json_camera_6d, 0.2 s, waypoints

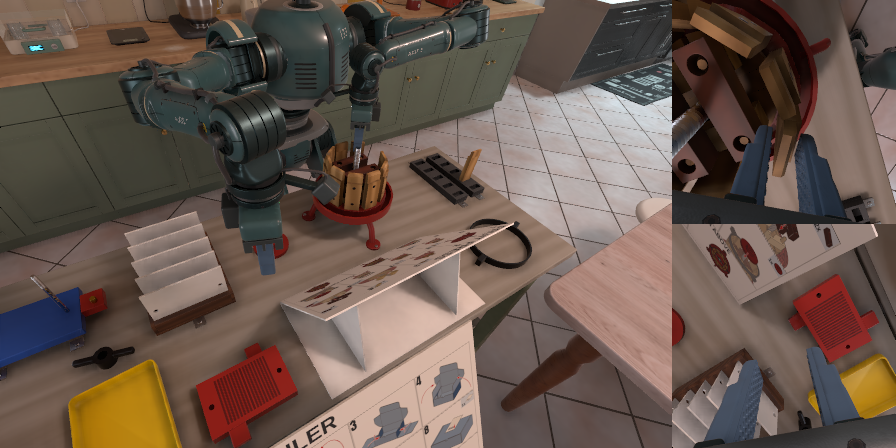R -102 45 494, -6 70 71, 21 71 -68, 36. L 57 -208 876, -5 69 72, 8 -71 69, 20. Base. Camera 677, 6 -70 -71
{"right": {"position": [-0.102, 0.045, 0.494], "rotation": [0.977, -0.106, 0.186, 0.206, 0.707, -0.676], "gripper": 0.036}, "left": {"position": [0.057, -0.208, 0.876], "rotation": [-0.995, -0.096, 0.020, 0.083, -0.714, 0.695], "gripper": 0.020}, "base": [0.000, 0.000, 0.000]}

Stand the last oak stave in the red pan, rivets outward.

{"right": {"position": [-0.103, 0.046, 0.494], "rotation": [0.977, -0.106, 0.186, 0.206, 0.707, -0.676], "gripper": 0.036}, "left": {"position": [0.057, -0.209, 0.876], "rotation": [-0.995, -0.097, 0.022, 0.085, -0.712, 0.697], "gripper": 0.020}, "base": [0.000, 0.000, 0.000]}
